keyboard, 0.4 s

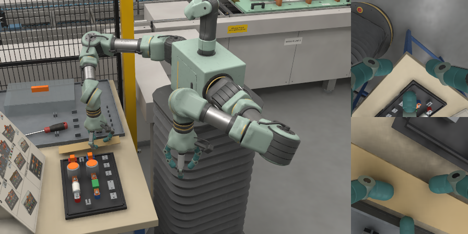R -302 1135 1488, 5 100 1, -97 5 -25, 48, tips 0 -28 133, 31 14 136, -31 14 136. L 40 868 1021, 0 100 0, -8 0 -100, 44, tips 0 30 146, 26 -15 147, -26 -15 147. Base. Camera 2027, 1 56 83, 100 -3 0

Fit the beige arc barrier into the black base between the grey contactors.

R> r5 x15
